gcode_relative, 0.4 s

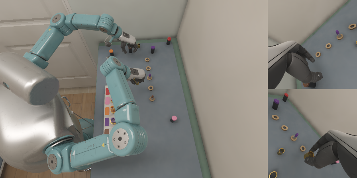R 556 -98 129, 1 0 -100, 94 -35 1, 4, tips 15 34 124, 15 62 126, 7 44 64. L 643 108 112, 0 -1 -100, -89 46 0, 22, tips 15 -21 125, 16 -72 125, 7 -43 74. Base. Camera 357 -404 799, 22 38 -90, 83 -55 -3

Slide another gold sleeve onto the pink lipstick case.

T1 G91 G1 X-74.9 Y45.9 Z12.1 A0.0 B0.0 C0.0 S0.0
T2 G91 G1 X76.4 Y49.4 Z-22.7 A0.2 B0.3 C4.8 S21.9
